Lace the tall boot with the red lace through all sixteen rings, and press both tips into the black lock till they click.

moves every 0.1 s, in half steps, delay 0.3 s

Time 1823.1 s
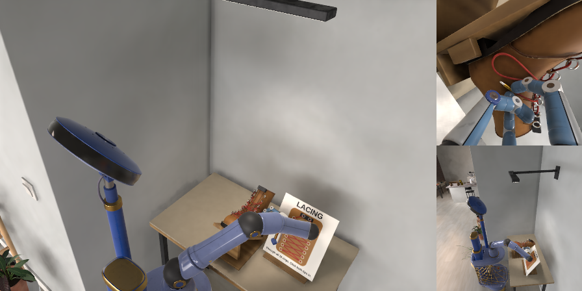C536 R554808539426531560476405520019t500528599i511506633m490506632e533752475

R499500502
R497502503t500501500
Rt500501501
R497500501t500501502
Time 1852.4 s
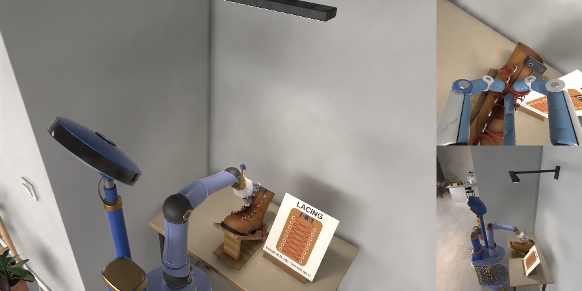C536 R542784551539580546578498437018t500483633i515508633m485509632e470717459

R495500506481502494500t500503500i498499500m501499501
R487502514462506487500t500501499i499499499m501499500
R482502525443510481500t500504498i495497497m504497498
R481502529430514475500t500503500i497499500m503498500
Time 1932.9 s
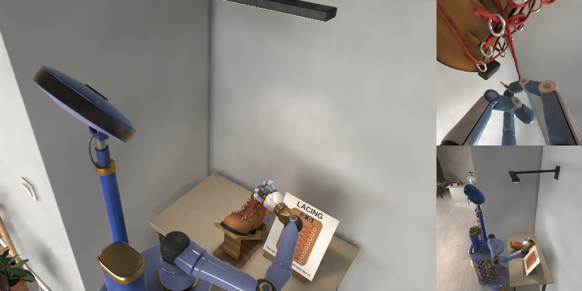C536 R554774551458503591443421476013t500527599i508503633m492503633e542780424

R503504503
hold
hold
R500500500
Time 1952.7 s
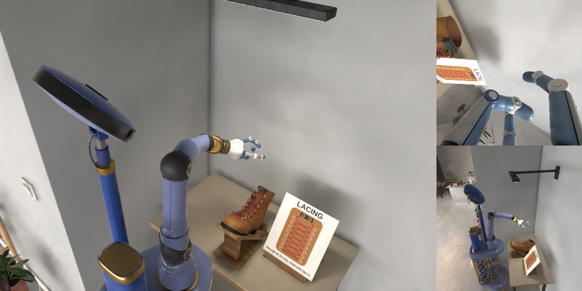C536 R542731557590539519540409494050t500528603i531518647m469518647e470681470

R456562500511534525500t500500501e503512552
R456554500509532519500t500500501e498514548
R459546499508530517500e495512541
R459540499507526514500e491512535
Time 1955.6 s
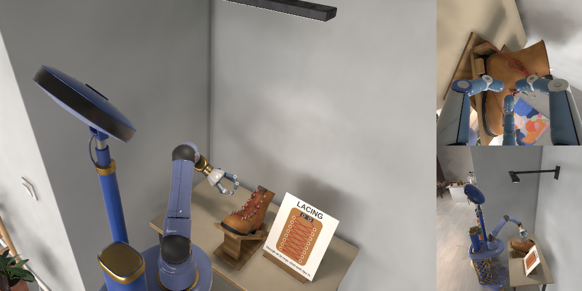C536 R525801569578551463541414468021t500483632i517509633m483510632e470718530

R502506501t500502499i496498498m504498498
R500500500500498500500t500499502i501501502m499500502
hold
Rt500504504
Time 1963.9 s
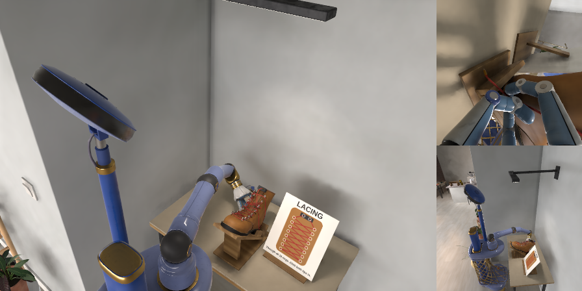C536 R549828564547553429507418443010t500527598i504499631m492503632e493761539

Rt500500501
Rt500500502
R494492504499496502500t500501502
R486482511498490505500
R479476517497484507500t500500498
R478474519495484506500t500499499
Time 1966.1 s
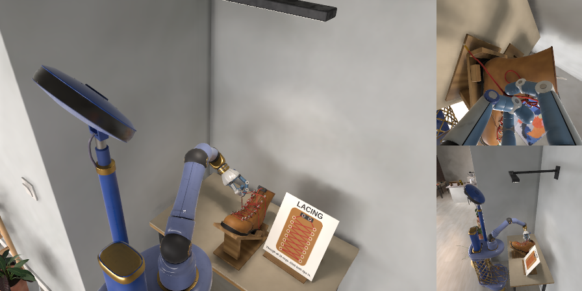C536 R538799569564563456549422461010t500527598i504499631m492503632e482719528

R497478497505496502500t500501502
R498490499
R500498500t500500498
Rt500499499
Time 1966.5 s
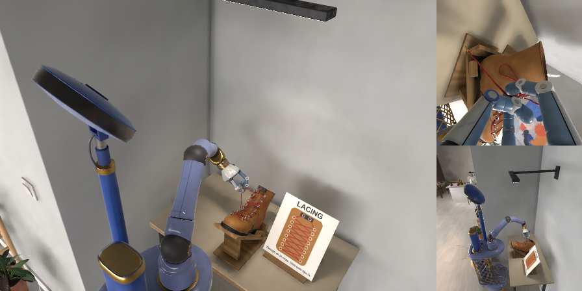C536 R537793568564566462552426459010t500527599i504499631m492503632e482712523

hold
Rt500499499
Rt500500499
hold
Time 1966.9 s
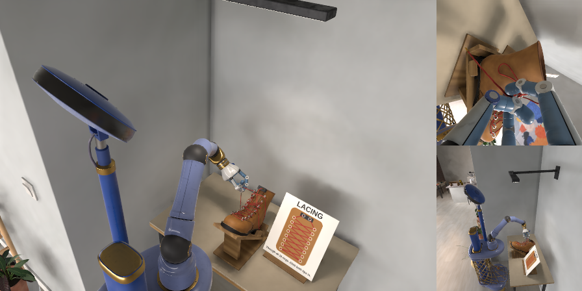C536 R537793568564566462552426459010t500527599i504499631m492503632e482711523

Rt500501501
Rt500501502
hold
hold
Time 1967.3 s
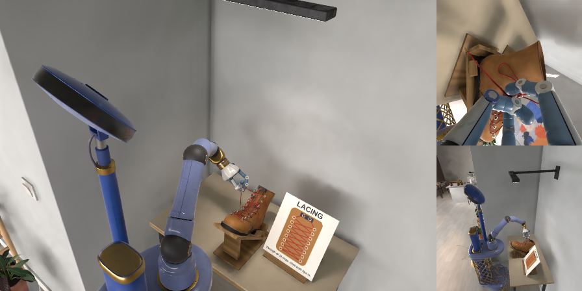C536 R537793568564566462552426459010t500527598i504499631m492503632e482712523

Rt500499499
Rt500499499
Rt500499499
R500494500501500503500t500500499
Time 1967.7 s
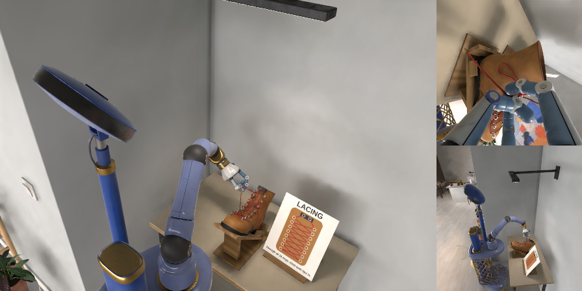C536 R537793568564566462552426459010t500528599i504499631m492503632e482712523

R501480498504500506500
R501468494507500510500
R501462492508502510500t500500501
R501460492508502510500t500500502
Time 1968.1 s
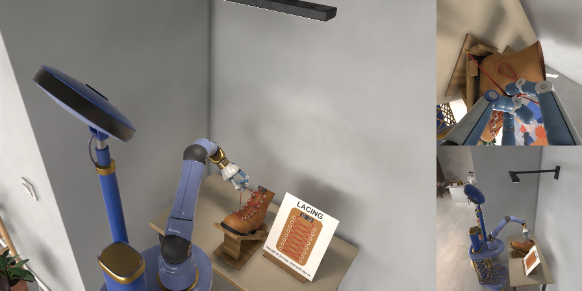C536 R537791568563568463554427458010t500527598i504499631m492503632e482710522

R501460494508500510500
R501460494508500510500
R500462496508500510500t500500498
R499462497507500510500
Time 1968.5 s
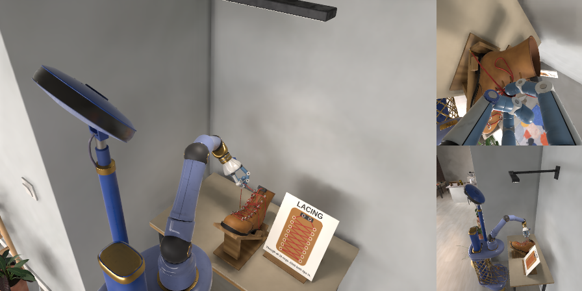C536 R537783567558575467559434453010t500527599i504499631m492503632e484704515

R496460498505500509500
R497460497504500506500
R496460498504500506500
R496460500504502506500t500500501
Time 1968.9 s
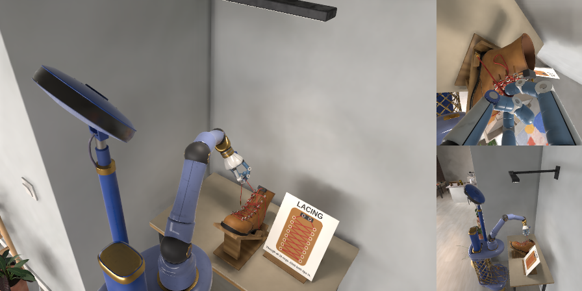C536 R536774566552581472564441450010t500527597i504499631m492503632e485699510

R495460498503502503500
R495462498505500504500t500500502
R496462498504500506500
R496462498504500506500
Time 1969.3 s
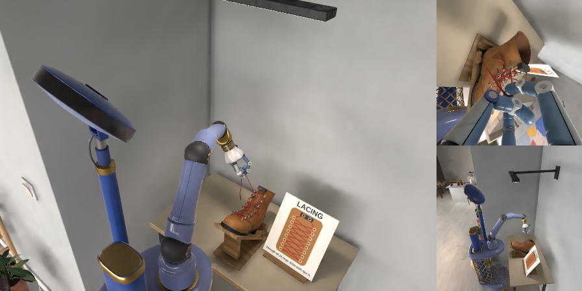C536 R535765566549583474565445448010t500527598i503499631m492503632e484696506

R496464500504500506500t500500499
R496470498
R498484499
R500496500t500500499
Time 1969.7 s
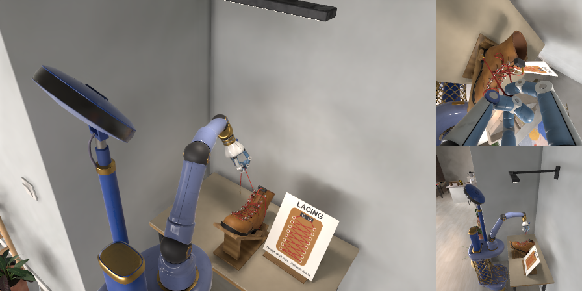C536 R534759566546586477568449447010t500527599i503499631m492503632e484694503

hold
hold
Rt500500501
Rt500500502
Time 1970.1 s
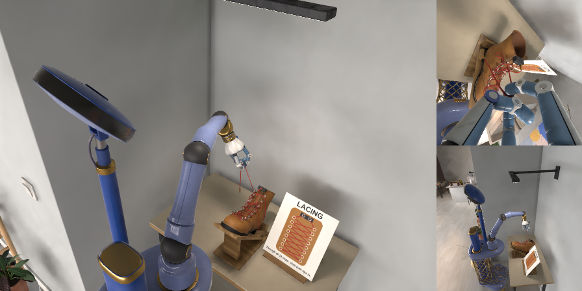C536 R534757565545586477568450447010t500527598i503499631m493503632e484694502

hold
hold
Rt500500498
hold
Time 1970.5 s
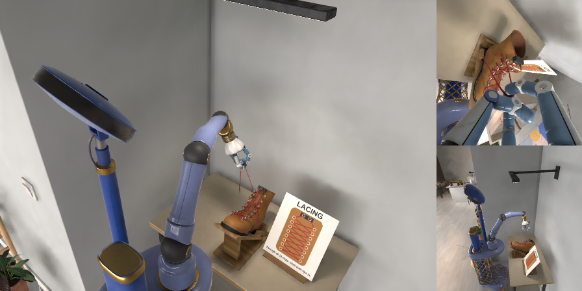C536 R534757565545586476568450447010t500527599i503499631m493503632e484694503

hold
hold
hold
Rt500500501
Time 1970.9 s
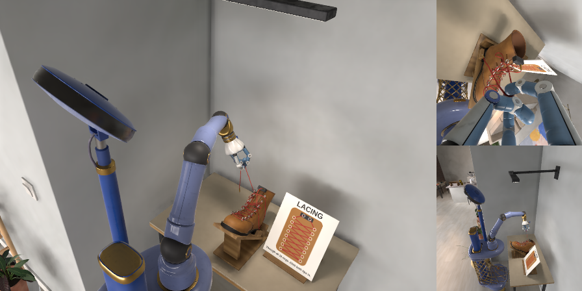C536 R534757565545586476568450447010t500527597i503499631m493503632e484694503

hold
Rt500500502
Rt500500502
hold
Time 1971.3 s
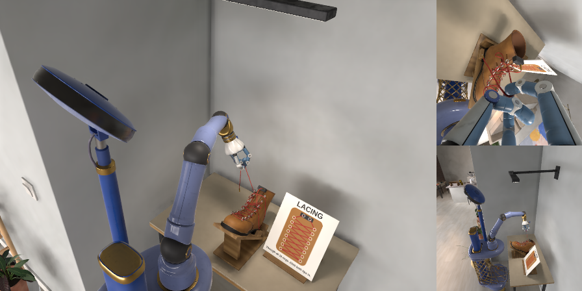C536 R534757565545586476568450447010t500527598i503499631m493503632e484694503

R498494499t500500498
R494480499t500499499
R491468500t500499499
R488462501t500500499
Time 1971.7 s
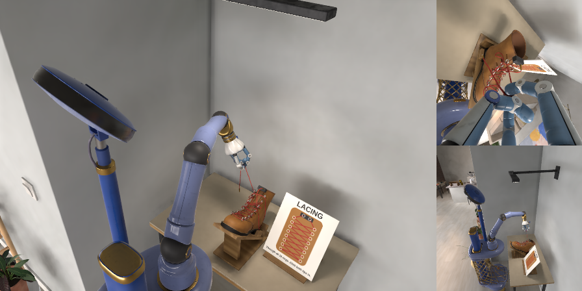C536 R534756565545586476568450447010t500527599i503499631m493503632e484694502

R488462501t500500499
R488462501
R488462501t500500501
R487462501t500501502
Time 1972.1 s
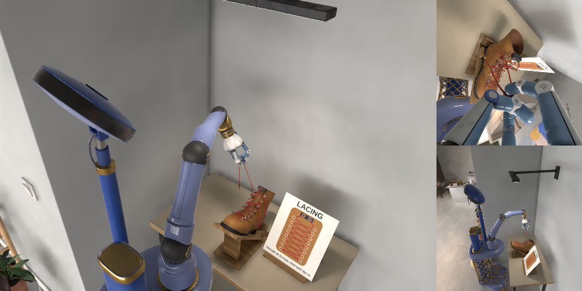C536 R531748565545586477568450447009t500527597i503499631m493503632e483693502

R488464501t500501502
R488466501
R491472500t500499499
hold
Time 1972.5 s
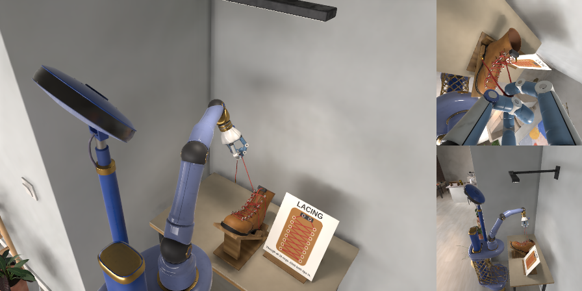C536 R529741566545586477568450446010t500527599i503499631m493503632e482693502

R500496500
Rt500500499
hold
hold
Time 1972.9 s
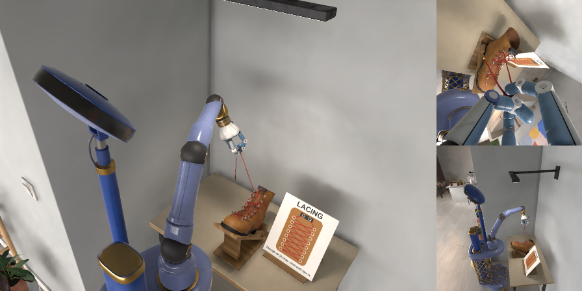C536 R528737566545586477568450447009t500527598i503499631m493503632e482693502

Rt500500501
Rt500501502
hold
hold
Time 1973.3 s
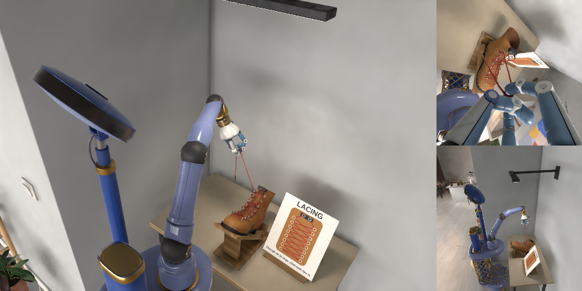C536 R528737566545586476568450447010t500527598i503499631m493503632e482693502

Rt500499499
hold
R495506502500498500500
R481522507499494502500t500500499e488498501
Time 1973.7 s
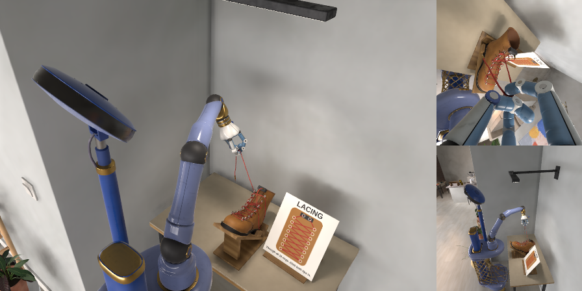C536 R528737566545586476568450447010t500528599i503499631m493503632e482693502

R467538514497490503500
R456550520497486503500
R453556521496486505500t500500501
R454556519494486504500
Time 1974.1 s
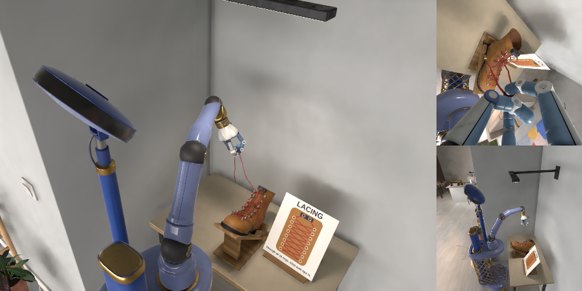C536 R524742567545586477570450450010t500527598i503499631m493503632e480693502

R453560521494484504500t500501502
R457560518496484505500
R463562514497486503500t500500499
R469562510t500499499
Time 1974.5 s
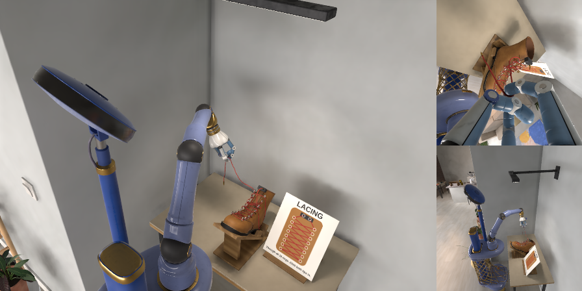C536 R514754572546586479576449460010t500527599i503499631m493503632e478694505

R474566508
R481566507t500499499
R485564504
R486566502t500501500
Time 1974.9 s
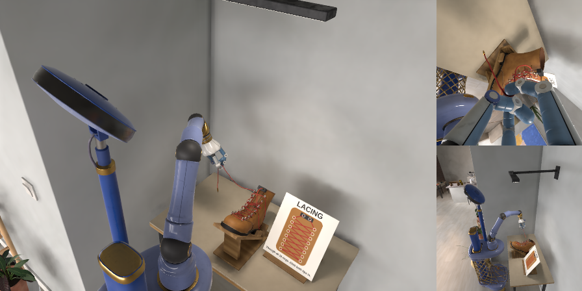C536 R507768575546586480579449466010t500527598i503498631m493503632e477697508

R487564501t500501501e494514519
R490560502e494514519
R493552501t500501502e497512516
R497542501t500500501
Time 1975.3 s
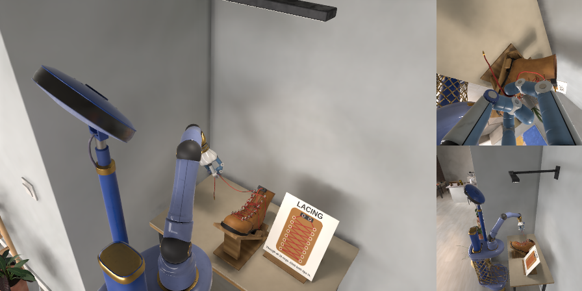C536 R504784576546586480579449466010t500527598i503498631m493503632e476700513

R500534500t500499499i493500496
R501532498t500499499
R501532498t500499499
R501530498t500500499i493500495
